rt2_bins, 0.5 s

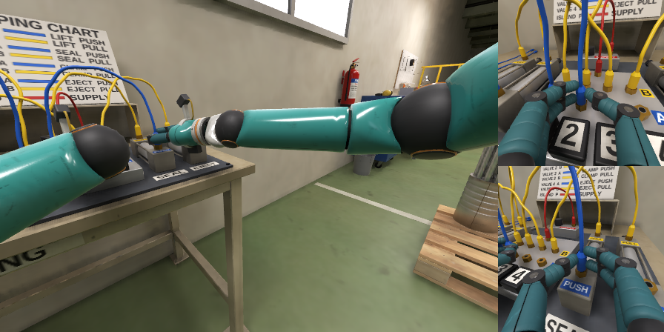R 742 -41 95, 80 58 -16, 59 -80 5, 8, tips 0 -12 144, 12 11 146, -12 14 147. L 702 148 73, 85 48 -22, 47 -87 -10, 7, tips 0 13 144, 12 -11 146, -12 -12 147. Base. Head -25 20. Camera 187 -39 198, 85 -40 -34, -42 -91 0

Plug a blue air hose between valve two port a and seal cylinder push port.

0 128 128 128 128 128 128 208 128 103 138 128 151 135 128 148 135 128 128 128 128 128 128 208 128 152 138 128 107 135 128 107 135 128 128 128 128 128
